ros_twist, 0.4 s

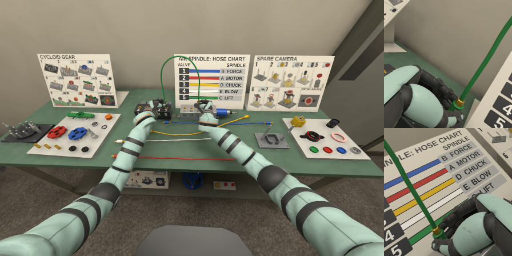R 704 -8 100, 74 60 -31, 64 -76 4, 10, tips 13 25 104, 18 48 105, 3 47 105. L 702 182 100, 73 -61 -30, -64 -77 -1, 10, tips 13 -26 104, 18 -49 106, 4 -48 105. Base. Camera 145 5 515, 67 3 -74, 5 -100 -1

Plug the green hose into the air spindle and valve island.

right_twist: {linear: {x: 0.002, y: 0.000, z: -0.024}, angular: {x: 0.00, y: 0.00, z: 0.00}}
right_gripper: {position: 0.000}
right_thumb: {thumb_x: 0.000, thumb_y: 0.000, thumb_z: 0.000}
right_index: {index_x: 0.000, index_y: 0.000, index_z: 0.000}
right_middle: {middle_x: 0.000, middle_y: 0.000, middle_z: 0.000}
left_twist: {linear: {x: 0.001, y: 0.000, z: -0.027}, angular: {x: 0.00, y: 0.00, z: 0.00}}
left_gripper: {position: 0.000}
left_thumb: {thumb_x: 0.000, thumb_y: 0.000, thumb_z: 0.000}
left_index: {index_x: 0.000, index_y: 0.000, index_z: 0.000}
left_middle: {middle_x: 0.000, middle_y: 0.000, middle_z: 0.000}
cmd_vel: {linear: {x: 0.000, y: 0.000}, angular: {z: 0.000}}
